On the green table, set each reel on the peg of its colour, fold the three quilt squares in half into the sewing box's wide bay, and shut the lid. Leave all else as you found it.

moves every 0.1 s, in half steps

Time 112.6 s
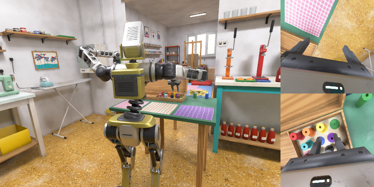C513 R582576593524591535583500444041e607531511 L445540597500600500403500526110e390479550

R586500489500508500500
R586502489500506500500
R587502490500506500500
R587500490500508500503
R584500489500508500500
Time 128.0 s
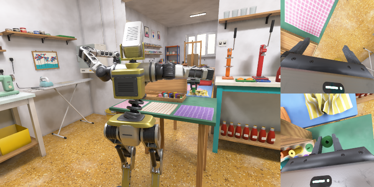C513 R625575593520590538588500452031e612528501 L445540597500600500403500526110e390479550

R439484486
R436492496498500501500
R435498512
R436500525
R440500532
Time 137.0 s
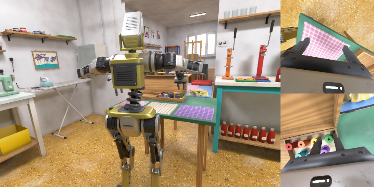C513 R598575600520591537588499453038e607520511 L448575583504600496529503596110e380519553

L529502499507532505500e522494527
L524500499506526504500e520494522
L518500500504520503500e515494517
L511500499504514503500
L506500499
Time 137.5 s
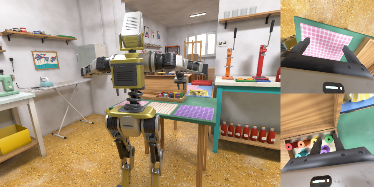C513 R598575600520591537588499453038e607520511 L453575583500600500547500588110e384518559

hold
L500500500500500500500
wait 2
R492498493500498500500 L500502500
R479494484499494498503 L500504500500500500496
R463490469496488496500 L500506500
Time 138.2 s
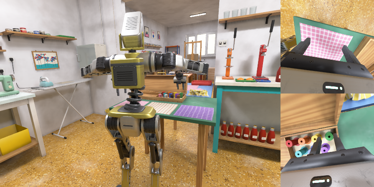C513 R595574598520591537590498456041e607519510 L453575583500600500547500588106e385518559

R446488458491484496500 L500506500500500500497
R434488452491482496500 L500508500
R427490452492482497500 L500510500500500500497
R431494460492478497500 L500510500
R441500471490474498503 L500510500500500500497
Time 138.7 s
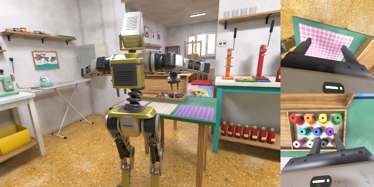C513 R579571587517592534596492472041e609518508 L453578583500600500547500588100e385519559

R447502479488470499500 L500512500
R449502483488468499500 L500512500500500500496
R445504483490468498500 L500510500
R438506484490466498503 L500510500500500500497
R436506483490466498500e485498528 L500510500
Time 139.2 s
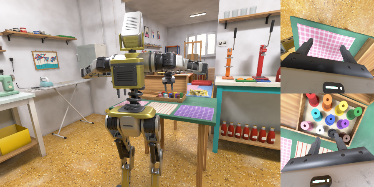C513 R564572582510595529599489502047e606519512 L453581583500600500547500588090e385520559

R435506481490468498500e482496531 L500510500500500500497
R435506481490468498500 L500510500
R435506481490466498503 L500510500500500500497
R437506482490466498500 L502510499
R437506482490468498500 L501510497500500500496
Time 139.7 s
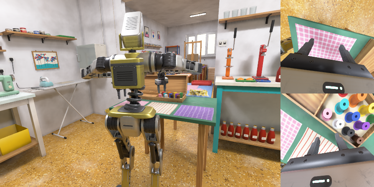C513 R544574576503598521592489537050e601519520 L453584583500600500547500588080e385521559

R437506480488468499500 L500510500
R437506480490468498503 L498510501500500500497
R437506482490468498500 L500510500
R437506480490466498500 L500510500500500500497
R437506480490466498500 L500512500
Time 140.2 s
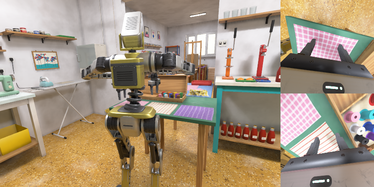C513 R527576571500599512576492565053e592521530 L453587583500600500547500588074e386522558

R437506482490468498503 L500512500500500500496
R442506482490468498500 L500510500
R449508483488468499500 L500510500500500500497
R457508486490468498500 L500510500
R460512486490470498503 L500510500500500500497
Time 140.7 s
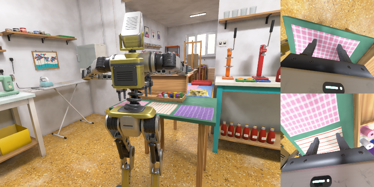C513 R512578566500600502552498585059e581522538 L453590583500600500547500588064e386523558

R448526481495482498500 L500510500
R437544476498494501500 L500510500500500500497
R439552477 L500510500
R452554479 L500508500
R468542485 L500506500
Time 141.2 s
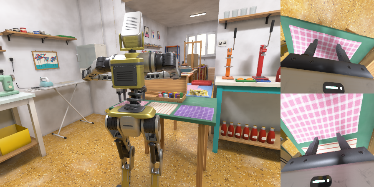C513 R498590560500600500548500588059e569529542 L453592583500600500547500588061e386524558

R479526490 L500504500
R491512496
R497504499
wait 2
R500502500 L502502499
R500504500 L502506499
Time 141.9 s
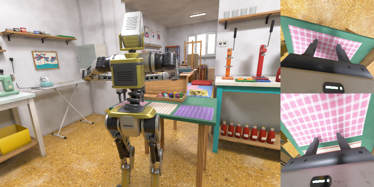C513 R496593559500600501548500588059e566531542 L453593583500600500547500588061e386525558

R502508499 L500510500
R501512497499500498500 L500512500
R501514497 L500512500
R499514498 L501514502
R500510500 L501510502
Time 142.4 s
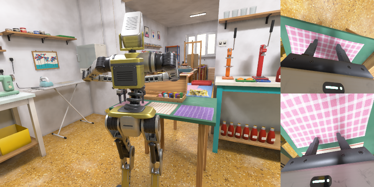C513 R496596559501600500548500588059e566533541 L453596583500600500547500588061e387526558

R500506500 L500506500
hold
L500502500
hold
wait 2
R500502500 L500502500
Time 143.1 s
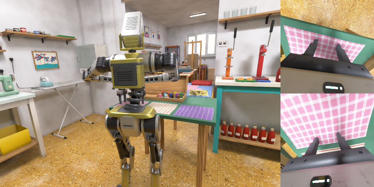C513 R496597559500600500548500588059e566533541 L453597583500600500547500588061e387526558

R500504500 L500504500
L500506500
R500502500 L500508500499500498497
R500504500
L499508498
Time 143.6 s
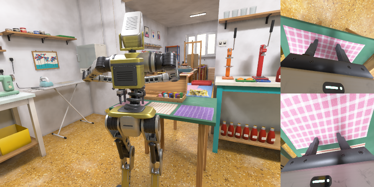C513 R496597559500600500548500588059e566533541 L453597583500600500547500588059e387526558

R500504500 L499508498500500500500
R500506500 L499506498
hold
L500506500500500500503
hold
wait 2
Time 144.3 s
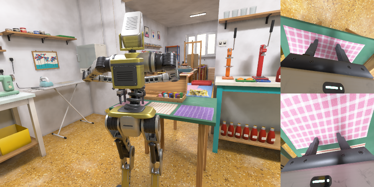C513 R496597559500600500548500588059e566534541 L453597583500600500547500588058e387527558

L500506500499500498503
L499506498499500498497
hold
hold
R500506500500500500494 L500506500500500500496
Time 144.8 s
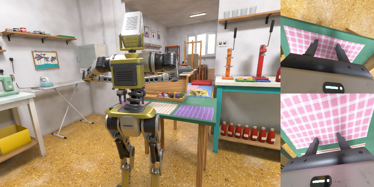C513 R496597559500600500548500588059e566534541 L453597583501600500547500588058e387526558

hold
R501504502
hold
R501504502500500500493 L500506500500500500491
hold
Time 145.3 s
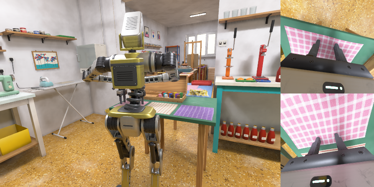C513 R496597559500600500547500588047e566534541 L453597583500600500547500588047e387527558

R500506500500500500492 L500506500500500500493
hold
R502506499500500500493 L500506500499500498492
R502504499
R503504501500500500492 L500506500500498500493
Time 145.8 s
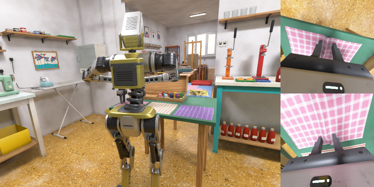C513 R496597559500600500547500588025e566534541 L453597583501600500547500588026e387526558

hold
R501506502500500500493 L500506500500500500492
hold
R500504500499500498492 L500508500499500498493
hold
